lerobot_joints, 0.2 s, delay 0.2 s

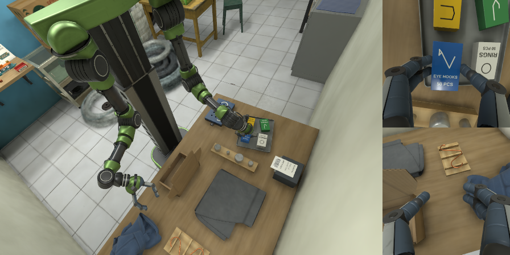R joints 54 -7 106 62 -103 31, 450 -424 953, 76 -2 -64, -2 -100 0, 60, tips 0 -39 145, 12 38 146, -12 38 146. L joints -12 9 83 -38 -63 -145, 570 215 860, -3 28 -96, 94 34 7, 45, tips 0 31 145, 12 -31 146, -12 -31 146. Torso joints 719. Base. Camera 853 -338 1873, -48 31 -82, 72 68 -16
{"right_j1.pos": 54.2, "right_j2.pos": -7.4, "right_j3.pos": 105.8, "right_j4.pos": 61.8, "right_j5.pos": -103.2, "right_j6.pos": 30.8, "right_grip.pos": 47, "right_thumb_x.pos": 0.0, "right_thumb_y.pos": -38.8, "right_thumb_z.pos": 145.4, "right_index_x.pos": 11.5, "right_index_y.pos": 37.8, "right_index_z.pos": 146.3, "right_middle_x.pos": -11.5, "right_middle_y.pos": 37.8, "right_middle_z.pos": 146.3, "left_j1.pos": -12.1, "left_j2.pos": 8.6, "left_j3.pos": 83.4, "left_j4.pos": -37.6, "left_j5.pos": -62.8, "left_j6.pos": -144.7, "left_grip.pos": 36, "left_thumb_x.pos": 0.0, "left_thumb_y.pos": 31.2, "left_thumb_z.pos": 144.8, "left_index_x.pos": 11.5, "left_index_y.pos": -30.9, "left_index_z.pos": 146.5, "left_middle_x.pos": -11.5, "left_middle_y.pos": -31.0, "left_middle_z.pos": 146.5, "t1.pos": 719.0, "forward.pos": 0.0, "left.pos": 0.0, "turn_left.pos": 0.0}

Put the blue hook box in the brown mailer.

{"right_j1.pos": 54.2, "right_j2.pos": -7.4, "right_j3.pos": 105.8, "right_j4.pos": 61.7, "right_j5.pos": -103.1, "right_j6.pos": 30.8, "right_grip.pos": 48, "right_thumb_x.pos": 0.0, "right_thumb_y.pos": -38.7, "right_thumb_z.pos": 145.4, "right_index_x.pos": 11.5, "right_index_y.pos": 37.5, "right_index_z.pos": 146.4, "right_middle_x.pos": -11.5, "right_middle_y.pos": 37.5, "right_middle_z.pos": 146.4, "left_j1.pos": -13.0, "left_j2.pos": -5.7, "left_j3.pos": 107.8, "left_j4.pos": -30.6, "left_j5.pos": -69.4, "left_j6.pos": -117.0, "left_grip.pos": 24, "left_thumb_x.pos": 0.0, "left_thumb_y.pos": 22.1, "left_thumb_z.pos": 142.5, "left_index_x.pos": 11.5, "left_index_y.pos": -22.8, "left_index_z.pos": 144.7, "left_middle_x.pos": -11.5, "left_middle_y.pos": -22.9, "left_middle_z.pos": 144.7, "t1.pos": 719.1, "forward.pos": -0.2, "left.pos": 0.0, "turn_left.pos": 0.0}
